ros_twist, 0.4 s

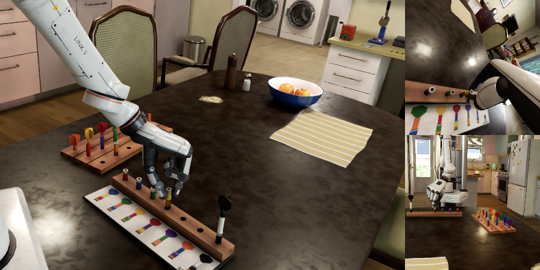R 504 71 86, 1 -25 -97, 99 -16 5, 0, tips 22 51 176, 23 80 178, 9 64 89, -14 61 79, -31 60 72. Camera 102 -638 659, 50 74 -45, 85 -51 11

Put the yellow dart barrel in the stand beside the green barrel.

twist: {linear: {x: -0.001, y: 0.000, z: -0.006}, angular: {x: 0.00, y: 0.00, z: 0.00}}
gripper: {position: 0.000}
thumb: {thumb_x: -0.001, thumb_y: -0.011, thumb_z: 0.003}
index: {index_x: -0.003, index_y: 0.008, index_z: 0.003}
middle: {middle_x: 0.000, middle_y: -0.001, middle_z: 0.007}
ring: {ring_x: 0.002, ring_y: -0.001, ring_z: 0.004}
little: {little_x: 0.000, little_y: -0.002, little_z: 0.004}
